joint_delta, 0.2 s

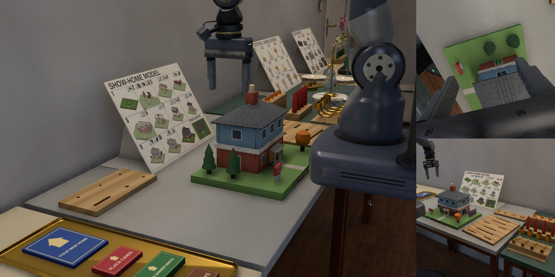R joints -14 16 105 -1 59 107, 395 84 282, 0 -1 -100, 100 -3 0, 80. Torso joints 591. Base. Camera -77 1117 509, 44 -85 -30, -89 -45 -1

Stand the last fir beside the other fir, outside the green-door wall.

done
